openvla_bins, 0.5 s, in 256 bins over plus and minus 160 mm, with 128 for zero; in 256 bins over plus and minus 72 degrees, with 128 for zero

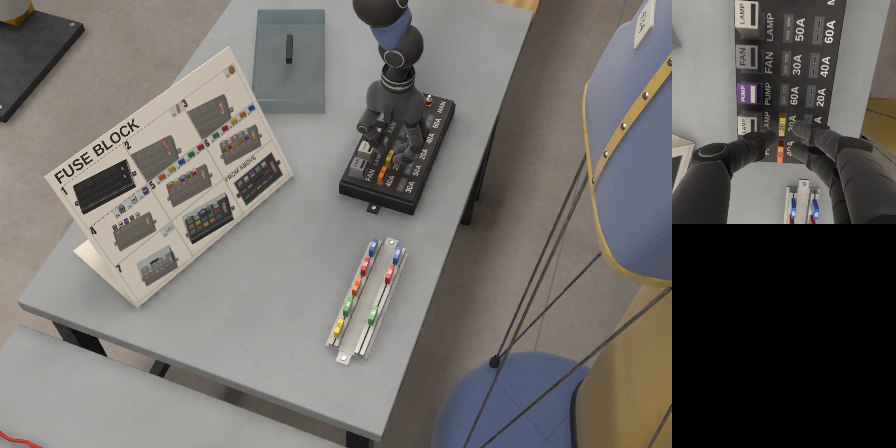R 109 -149 1524, 0 58 81, 93 29 -21, 18, tips 0 -21 177, 15 20 178, -15 19 178. Base. Camera 1251, 0 -58 -81

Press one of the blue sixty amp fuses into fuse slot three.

129 188 86 129 127 127 36 128 128 128 128 128 128 128 129 128 128 128 128
